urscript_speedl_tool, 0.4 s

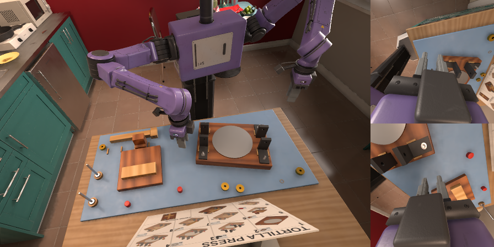R -58 569 399, 0 100 0, -27 0 -96, 24. L 394 532 573, 0 100 0, -25 0 -97, 26. Base. Camera 709, -7 76 65, 100 9 0

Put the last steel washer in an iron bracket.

speedl(in_tool([-0.001, 0.001, 0.000, 0.00, 0.00, 0.00]), a=5) # right
rq_move(190) # right
speedl(in_tool([-0.001, 0.002, -0.001, 0.00, 0.00, 0.00]), a=5) # left
rq_move(185) # left
set_base([0.000, 0.000, -0.548])
